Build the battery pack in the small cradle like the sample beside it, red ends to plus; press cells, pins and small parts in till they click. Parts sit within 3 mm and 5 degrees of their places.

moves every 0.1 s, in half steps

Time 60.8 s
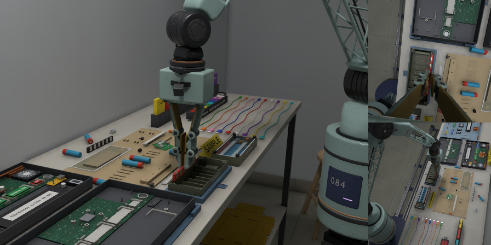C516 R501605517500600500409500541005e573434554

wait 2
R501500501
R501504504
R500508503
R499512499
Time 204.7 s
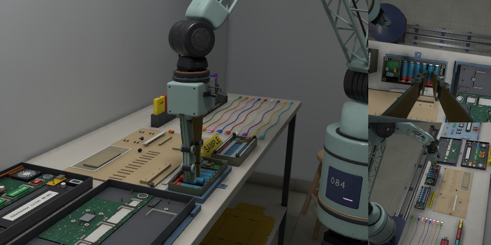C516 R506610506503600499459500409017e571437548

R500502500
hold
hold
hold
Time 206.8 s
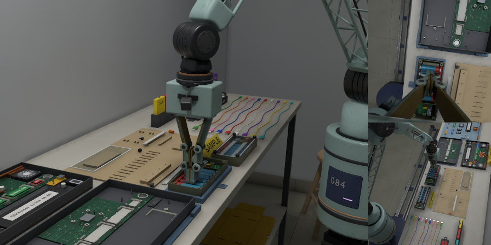C516 R506610506500600500409500542000e572437546

R501532501
hold
hold
R501532501
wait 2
R501516501
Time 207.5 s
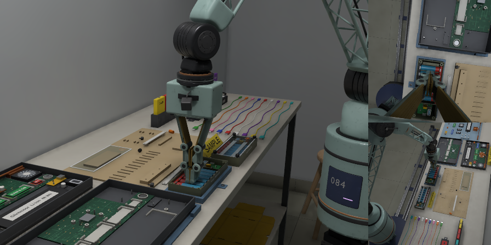C516 R506610506500600500409500541000e572437546

R501498504500500500500
R498478518500508500500
R496462541500520500518
R491470571500534500500
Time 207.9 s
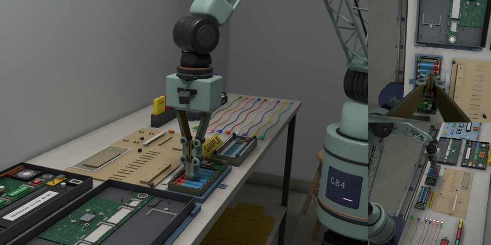C516 R505606510500600500412500548000e575434550

R487490595500546500500
R485500607501550499500
R487500606501552499500
R488500605501552499500
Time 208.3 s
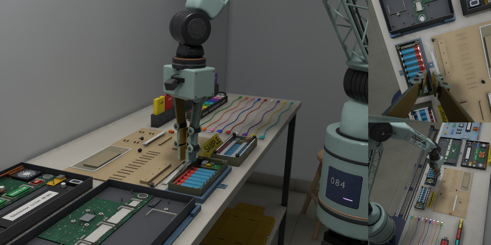C516 R503605533500600499436501577018e574431563

R487500606503550500500
R485500607503550500500
R485500607503552500500
R485500607506552500500
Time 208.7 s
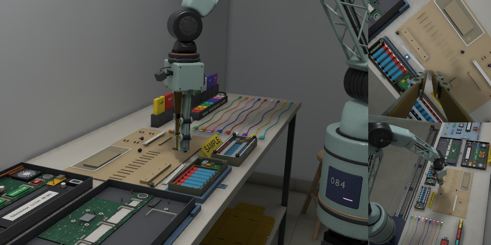C516 R499605556500600498471502596018e572429577

R487500606506552500500
R487500606504552499500
R487500606504552499500
R485500605504550501500
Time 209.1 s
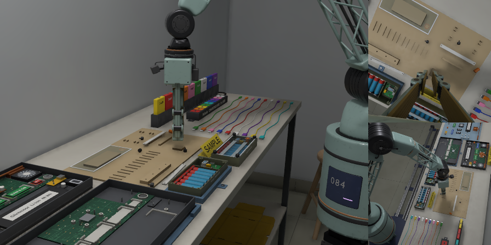C516 R496605580501600498511502599018e570429589

R487500606504550501500
R487500606504552499500
R485500605504552499500
R487500600506548500500
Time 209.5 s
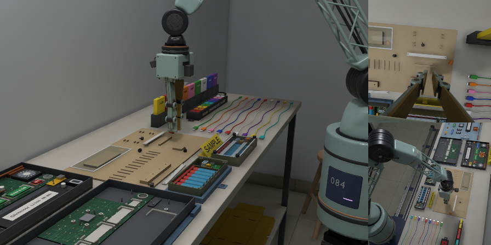C516 R493605603501600498549502587018e568430602

R488500588506540500500
R490502569506532500500
R493502552504526501500
R496504535504518501500
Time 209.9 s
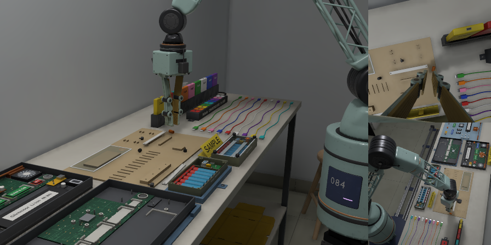C516 R491605619500600499571501571018e567431610

R496510524503512500500
R496514516503506500500
R497512508503502500500
R499510501
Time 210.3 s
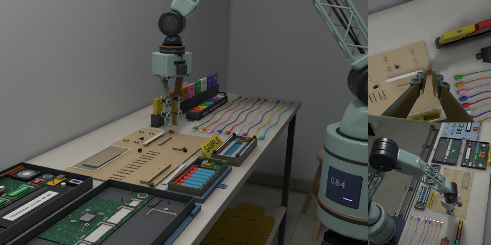C516 R491607623500600499575500566018e565432612

R500510500
R500508500
R500506500
hold
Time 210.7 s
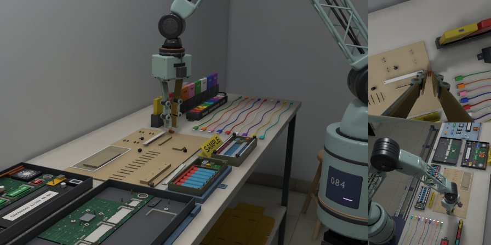C516 R491609623500600500575500566018e564433612

R500502500
R500502500
hold
hold
hold
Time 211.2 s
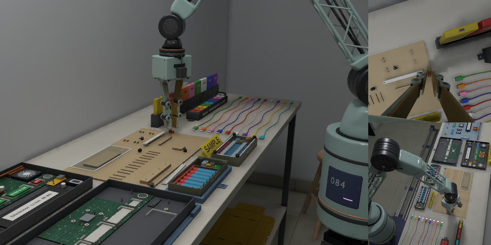C516 R491610623500600500575500566018e564433612

hold
R500510500
R500518500
R500522500
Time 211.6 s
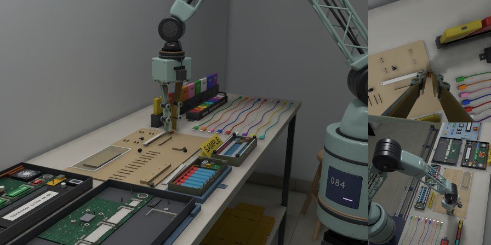C516 R491612623500600500575500566018e563434613

R501516499
R500510500
hold
hold
R500500500500500500482
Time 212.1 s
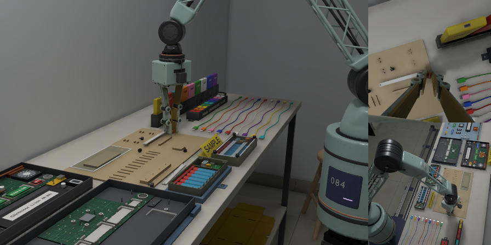C516 R491614623500600500575500566018e561435613

hold
hold
hold
hold
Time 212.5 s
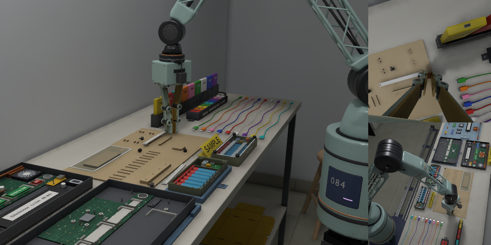C516 R491614623500600500575500566011e561435613

hold
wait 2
R501490496500518500500
R506484492500538500500
R507486487500556500500
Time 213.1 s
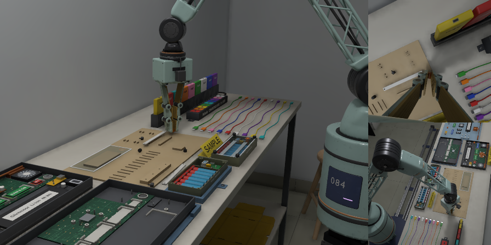C516 R492612622500600500586500550011e563434612

R507494484500568500500
R509498483499574499500
R509498483499576499500
R507500484500570500500
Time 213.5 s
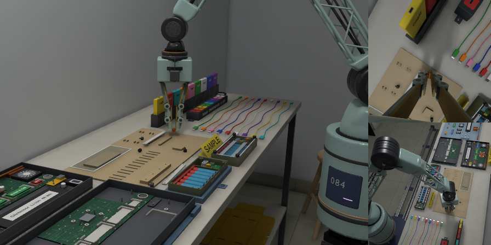C516 R493611618500600500600500496011e564433610

R507504484500562500500
R506510489500542500500
R501516496499520499500
R500512500497508500500
